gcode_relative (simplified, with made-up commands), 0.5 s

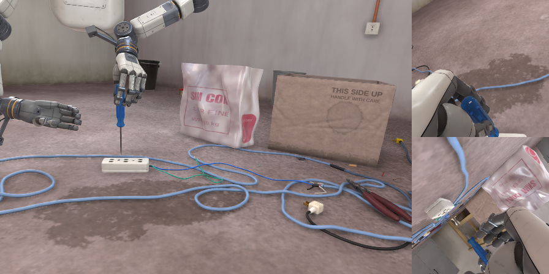R 391 -25 122, 74 67 3, -64 72 -28, 50, tips 15 14 124, 21 79 125, 4 79 125, -12 80 122, -27 82 109. L 428 121 200, 16 -21 -96, -93 -35 -8, 10, tips 15 -34 123, 20 -58 126, 3 -60 124, -13 -52 122, -28 -55 109. Camera 1246 157 329, -93 25 -26, 24 97 7

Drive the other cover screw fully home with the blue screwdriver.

T1 G91 G1 X0.0 Y-0.1 Z0.0 A0.0 B0.0 C0.0 S49.9
T2 G91 G1 X0.6 Y2.2 Z-2.6 A0.0 B-0.6 C54.9 S0.5
